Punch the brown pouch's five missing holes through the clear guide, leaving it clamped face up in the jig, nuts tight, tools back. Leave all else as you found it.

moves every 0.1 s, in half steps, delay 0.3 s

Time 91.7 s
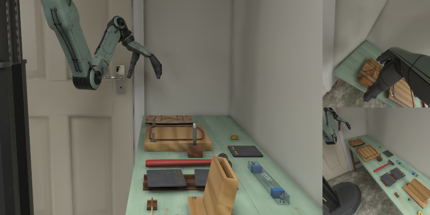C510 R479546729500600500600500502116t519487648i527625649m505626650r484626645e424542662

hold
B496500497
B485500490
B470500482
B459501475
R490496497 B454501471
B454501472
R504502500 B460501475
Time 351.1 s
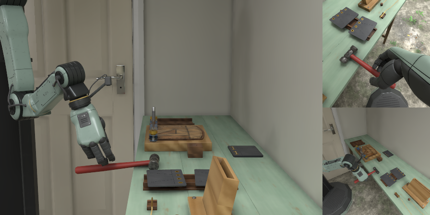C510 R457590550528578556515554417031t520532649i531581650m508581650r487548580e379561604

R496502498500502500500
hold
R500498500
hold
hold
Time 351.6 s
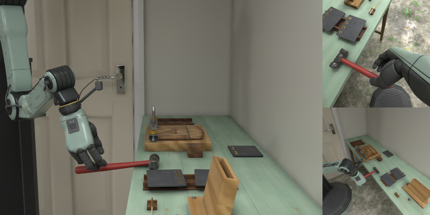C510 R453592547533576556508557418031t520532649i531581650m508581650r487548580e377562603

hold
Rt507503500i500506501m500501501
Rt535518496i502530500m500514504r500499510
Rt556541481i503562488m500554502r498513544
Rt553561462i503571474m499586483r494566562
Rt521569449i501556468m498579470r491617529
Rt492556456i500529478m498541477r494603495
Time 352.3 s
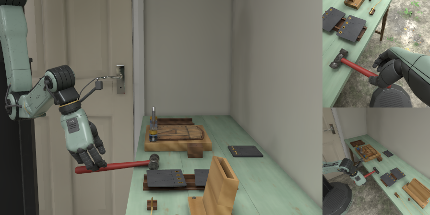C510 R453591547533576556508557418033t532536649i532591651m508585651r487548582e377562603

Rt486529477i500510491m498516485
R500500500t490508495i500497502m499504495r499518485
Rt495501501i498476515m500489507r500502498
Rt502496503i497449515m500458518r502477512
Rt506494504i497440503m500436511r504446515
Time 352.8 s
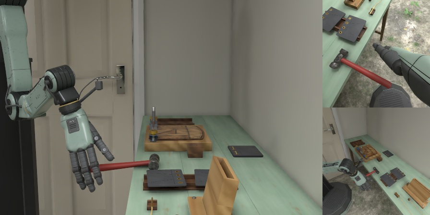C510 R453592547533576556508557418036t578619591i534669619m506677629r478661628e377562603

Rt508494503i498455492m500441497r504443505
Rm501465491r502457494
Rt503498500r501478493
Rt501498502m500496498
Rr500495497
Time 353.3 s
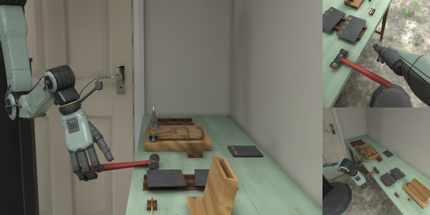C510 R453592547533576556508557418000t577617594i531603629m506615639r482618635e377562603

R504506506t500499501
R509518515500502500500
R514532527
R521544541500504500500
R523548546
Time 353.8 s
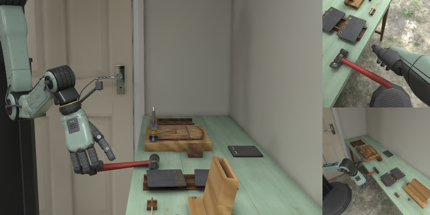C510 R453592547533576556508557418000t579614595i530597626m506602633r482595627e377562604

R521544541500504500500
R518536535500504500500
R512524527i500499499m500498500r500498500
R507516518i499488494m500486493r501487494
R505512514i499485492m500483491r501484491
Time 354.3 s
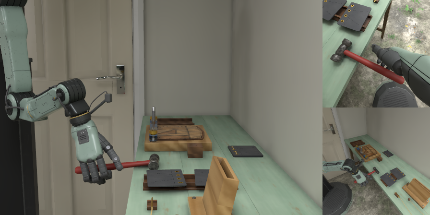C510 R458603557534576555505557418000t579614595i530597626m506602633r482595627e374563610

R505508512i499485491m500484490r501485490
R505508512i500487490m500486489r501487489
R503506508i500489489m500488488r501489488
Ri500491488m500489487r500490487
Ri500492488m500491487r500492487
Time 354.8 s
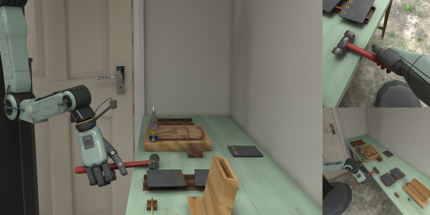C510 R461608563535576555505557418000t579614595i529582618m506585624r483579618e372563613

Ri500501502m501492486r500500501
Rm500492486r500503506
Rm500492486
Ri500499499m500498496r500499499
Ri500498498r500499498
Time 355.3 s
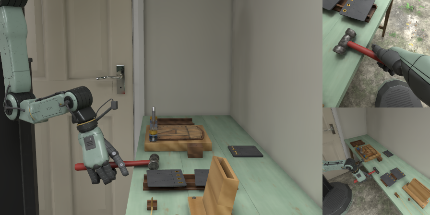C510 R461609564535576555505557418000t579614595i529568603m506567603r484564600e372563613

Ri500498497m500500499r500498498
Ri500498497m500500498r500498497
Ri500497496r500498496
Ri500497496m500500497r500498496
Ri500497496r500498496
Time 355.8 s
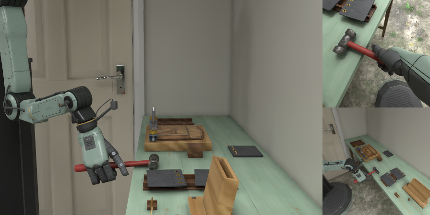C510 R461609564535576555505557418000t579614595i529570606m506561594r484566605e372563613

Rm500499497
Ri500498497m500499496r500498497
Ri500498497r500498497
Ri500498497m500499496
Ri500498497r500499497
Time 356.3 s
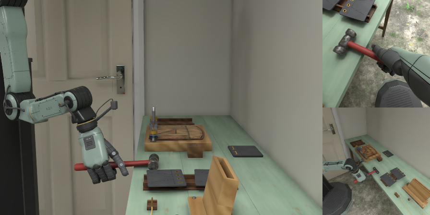C510 R461609564535576555505557418000t579614595i529566602m506560591r484563599e372563613

Ri500498497m500500496r500499497
Ri500498497m500500496r500499497
Ri500498497r500499497
Ri500498497m500500496r500499497
Ri500498497r500499497
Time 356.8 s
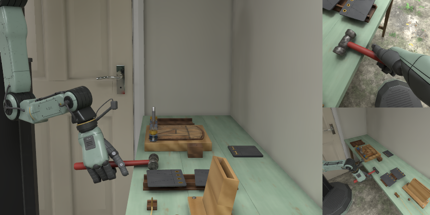C510 R461609564535576555505557418000t580614595i529564599m506557587r484561594e372563613

Ri500498497m500500496r500499497
Ri500498497r500499497
Ri500499497m500500496r500499497
Ri500499497r500499497
R500498498i500499497r500499497
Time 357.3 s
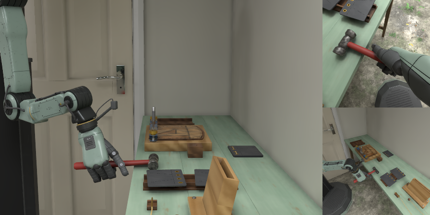C510 R461609564535576555505557418000t580614595i529560597m506556584r484560590e372563613

Ri500499497m500500497
Ri500499496m500500497r500500497
Ri500499496m500500497r500500497
Rm500500497
R500496500i500499496m500500497r500500497
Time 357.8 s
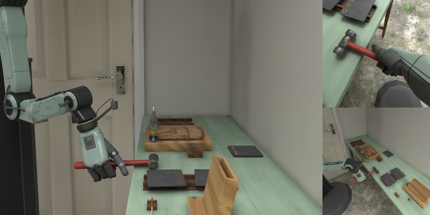C510 R461609564534576555505557418000t579614595i529558594m506555582r484559586e372563613

R500484498494502500500m500500497
R500470494488502499500i500499496m500500497r500500497
R501452492482502501500m500500497r500500497
R500440494476504500500t495503500r500500497
R498442496470504504500t492504499i500499496m500500497r500500497
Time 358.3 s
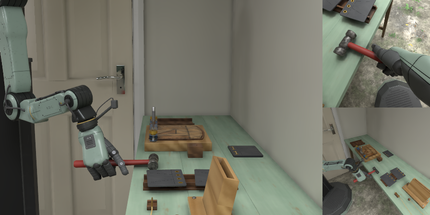C510 R461608563534577553505555417000t579614595i529556591m506553579r484558583e372563614

R496458502467504512500r500500497
R497482510469504518500m500500497
R497504516468504522500t496501499i500499496m500500497r500500497
R497510518467504520500
R495504520467504518500t497501499m500501497r500500497
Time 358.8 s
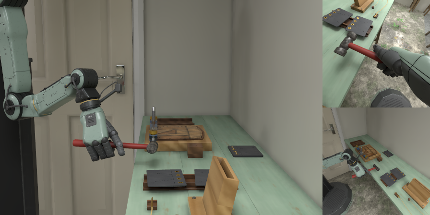C510 R461596561531588535499537407000t574617594i529555589m506553578r484557581e371564615

R497494522463504516500t498501500i500499496m500501497
R501484522461502513500r500500497
R502476524459502509500m500501497
R504468526458500505500i500500496m500501497
R506458530456498501500i500500496m500501497r500500497
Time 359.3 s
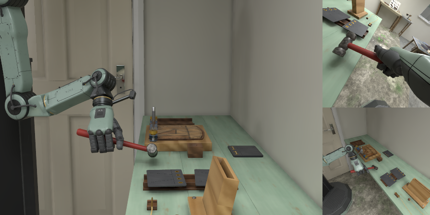C510 R459596565511599500490501401000t568619593i529553587m507552577r484555580e372564618

R508450537454498497500i500500496m500501497
R509444543454496493500i501500496m500501497
R511438551455494489500i501500496m500501497r500500497
R510434559453492485500i500500496m500501497
R508432563455492481500i500500496m500501497
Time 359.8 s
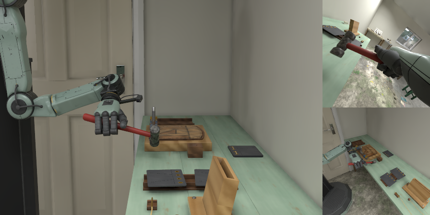C510 R460586571504591460491460409000t567620593i528551585m507551575r484554579e372564620

R506430567457490479500i500500496m500501497r500500497
R503432570461488477500i500500496m500501497
R499436572465488478500m500501497
R495440572467488478500i500500496m500501497r500501497
R492446568470488476500m500501497
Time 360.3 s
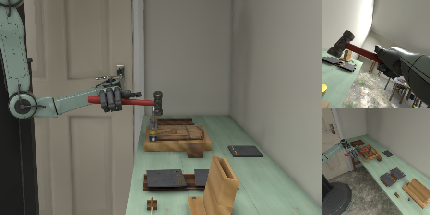C510 R463567587519564426490426434000t567620593i529549582m506549573r484553578e370564622

R490454559475488478500i500500496m500501497r500501497
R491468542485492483500t504498501i500500496m500501497
R494480526491496487500t507497501m500501497r500501497
R497488514495496492500t509496502i500501496m500502497
R497492510t509496502i501501496m500502497r500501497
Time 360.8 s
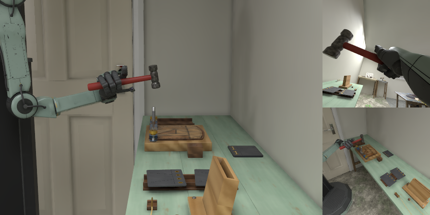C510 R463550606538533414481412457000t567620593i529546579m506548570r484553577e369564623

R498494504500500496500m500502497
Ri500501496m500502497r500501497
R498500500502500496500i500501496r500501497
R498500500504500496500
R500498500r500501497
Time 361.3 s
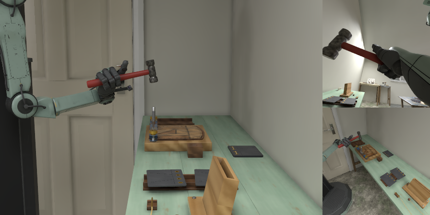C510 R462546611543526413478410462000t578615595i529544576m506547568r484552576e369564623

R500498498502500496500
R496502496496502496500r500501497
R497528492492500505500
R509618481494488538500
R526698472496476568500r500501497
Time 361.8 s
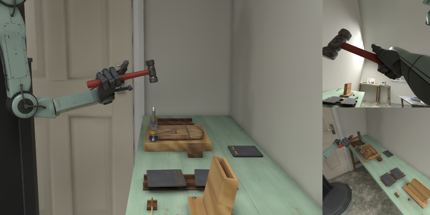C510 R462547611543526413477411462000t580614596i529544574m506547567r484551576e369564623

R509590487500488530500
R483410511506512468500i500500496r500504494
R484336523501524450500
R493390518500516468500t499499501
R496504500498502502500t500499500
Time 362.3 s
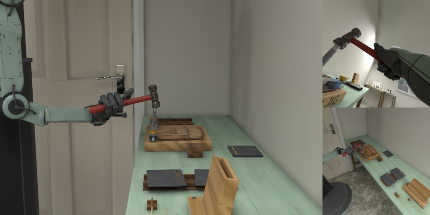C510 R464570607545532417501406465000t577618591i529546576m507545565r484547576e363564619

R509628479495484544500
R524690472496476568500
R505552492499494518500
R483380517502518462500r499506493
R489342521501524452500
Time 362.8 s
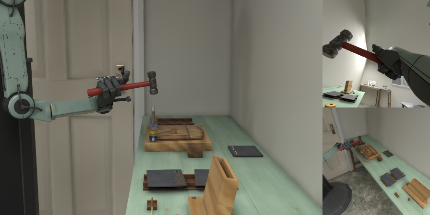C510 R463555609543525413485407465000t578615595i529544573m506546565r484549574e365564621

R491410511502514472500
R498528494497498512500i501503498
R513648479494482554500
R524676475496478562500
R500512498502498504500
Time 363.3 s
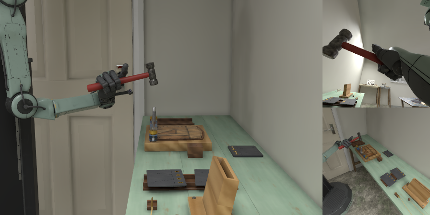C510 R462548610542523412476410464000t579614595i529543573m506547565r484549573e369564623

R483360519503522456500r499506493
R491350521499524454500i500501496
R493430510
R499554490497494520500
R518668475494478560500
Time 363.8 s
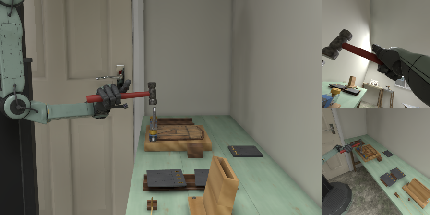C510 R462557609544526414486408464000t579615594i529544573m506547565r484549573e366564621

R520654477496480554500
R496474502503502490500
R484348523503524452500r499506493
R490362523501522458500t500499503
R491442507t501499501
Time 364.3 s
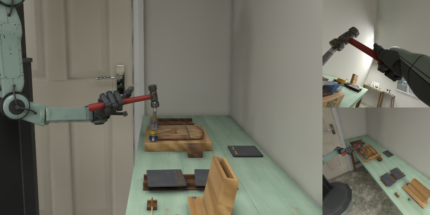C510 R464570607545532417502406465000t575620589i530547575m507545566r485544574e363564619

R492484497
hold
hold
hold
R502498504
